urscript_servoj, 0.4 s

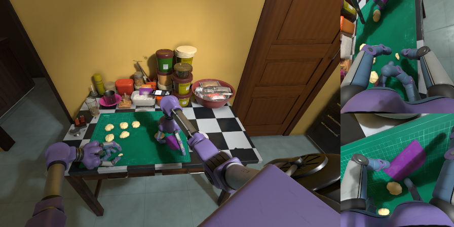R joints 29 17 68 55 -120 -53, 637 -422 14, 1 -1 -100, 4 100 -1, 63, tips 0 -41 172, 146 0 157, 1 42 172, -145 0 159. L joints 40 -13 41 67 -90 28, 689 -102 41, 3 -77 -64, -100 -4 0, 36, tips 0 27 179, 35 0 179, 0 -28 179, 26 0 114. Camera 88 -47 779, 63 -43 -65, -57 -82 0
servoj([0.5020, 0.2965, 1.1848, 0.9654, -2.0920, -0.9315]) # right
rq_move(172) # right
set_thumb([0.000, -0.041, 0.172]) # right
set_index([0.146, 0.000, 0.157]) # right
set_middle([0.001, 0.042, 0.172]) # right
set_ring([-0.145, 0.000, 0.159]) # right
servoj([0.6989, -0.2262, 0.7168, 1.1738, -1.5734, 0.4888]) # left
rq_move(208) # left
set_thumb([0.000, 0.027, 0.179]) # left
set_index([0.035, 0.000, 0.179]) # left
set_middle([0.000, -0.028, 0.179]) # left
set_ring([0.026, 0.000, 0.114]) # left

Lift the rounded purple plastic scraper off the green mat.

servoj([0.4982, 0.2946, 1.1630, 0.9532, -2.0602, -0.9576]) # right
rq_move(204) # right
set_thumb([0.000, -0.028, 0.163]) # right
set_middle([0.000, 0.028, 0.163]) # right
set_ring([-0.146, 0.000, 0.158]) # right
servoj([0.7010, -0.2262, 0.7127, 1.1735, -1.5716, 0.4872]) # left
set_thumb([0.000, 0.028, 0.180]) # left
set_index([0.034, 0.000, 0.179]) # left
